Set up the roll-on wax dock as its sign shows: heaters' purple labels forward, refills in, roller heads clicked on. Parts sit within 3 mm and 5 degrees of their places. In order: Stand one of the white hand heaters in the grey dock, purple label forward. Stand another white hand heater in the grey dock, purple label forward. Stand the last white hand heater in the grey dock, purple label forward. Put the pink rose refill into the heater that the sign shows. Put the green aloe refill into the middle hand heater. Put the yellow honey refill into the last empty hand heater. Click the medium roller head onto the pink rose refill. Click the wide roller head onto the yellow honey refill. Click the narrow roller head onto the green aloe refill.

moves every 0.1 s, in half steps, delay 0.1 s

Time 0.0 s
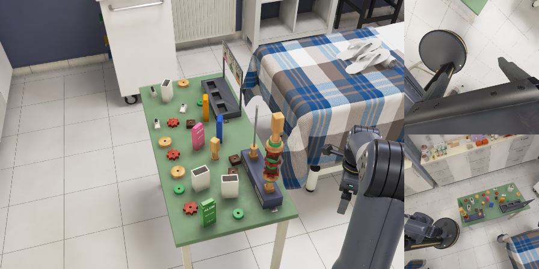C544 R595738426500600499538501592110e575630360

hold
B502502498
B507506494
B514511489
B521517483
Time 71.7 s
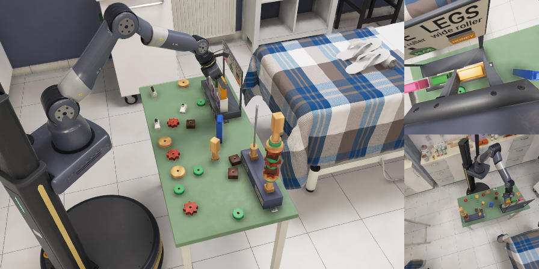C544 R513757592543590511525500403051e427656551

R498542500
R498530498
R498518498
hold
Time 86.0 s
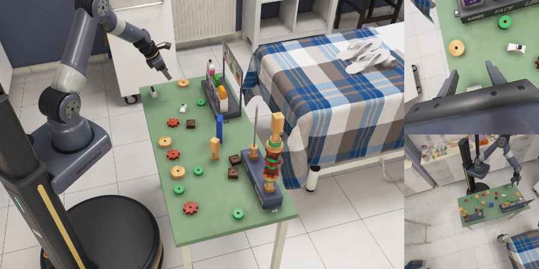C544 R446769631540591513533499405060e398652574

R408542491500498498500
R420544491500496498507
R442540493
R468532495
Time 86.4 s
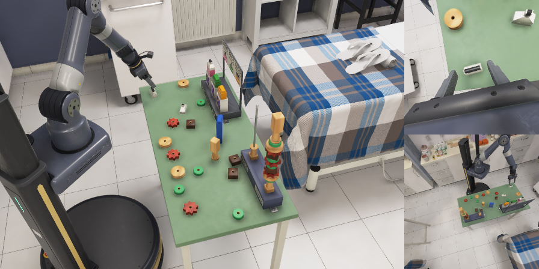C544 R428779629541590514535499406067e390652579

R488518495
R496504498
hold
hold
R512520503502500500500
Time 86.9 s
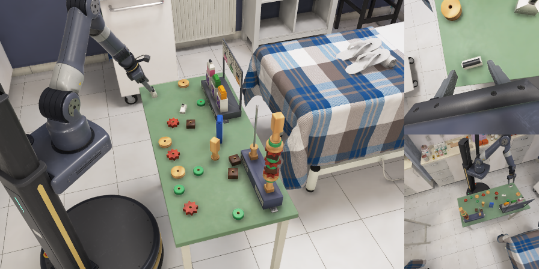C544 R425782628541590514535499406067e388654582

R522542506
R522548506
R516542503
R510532501
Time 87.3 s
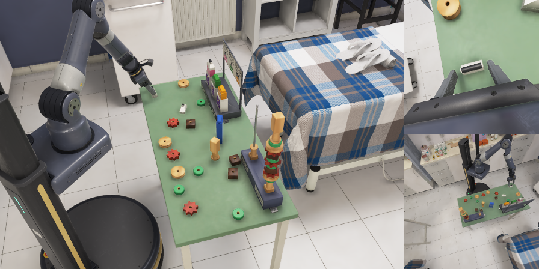C544 R428789630541590515535500406067e392660585

R504522498
hold
hold
hold
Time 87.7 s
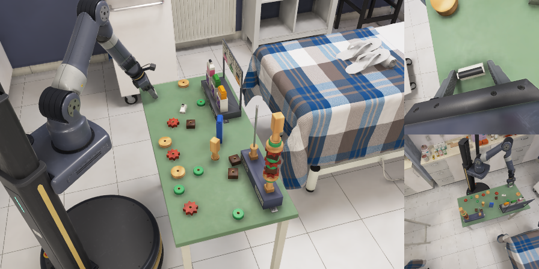C544 R430795630541590515535500406067e393665588

R498500498500500498473
hold
hold
hold
